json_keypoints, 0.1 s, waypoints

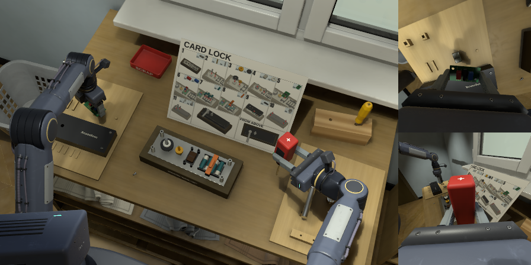R 544 -314 282, 43 85 -31, 89 -45 1, 42. L 580 320 103, -1 0 -100, -38 -92 0, 69. Base. Camera -81 -298 1413, 46 17 -87, 36 -93 1
{"right": {"points": [492.4, -416.0, 319.5, 516.9, -300.4, 282.1, 571.9, -328.5, 282.5]}, "left": {"points": [580.5, 320.4, 223.4, 562.7, 279.2, 103.6, 596.8, 361.6, 103.3]}, "base": [0.0, 0.0, 0.000]}

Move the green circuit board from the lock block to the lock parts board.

{"right": {"points": [493.6, -416.7, 319.8, 521.0, -302.8, 282.9, 567.6, -325.8, 283.2]}, "left": {"points": [590.4, 410.9, 203.6, 586.0, 371.5, 83.6, 592.4, 450.7, 83.6]}, "base": [0.5, 0.8, 0.001]}
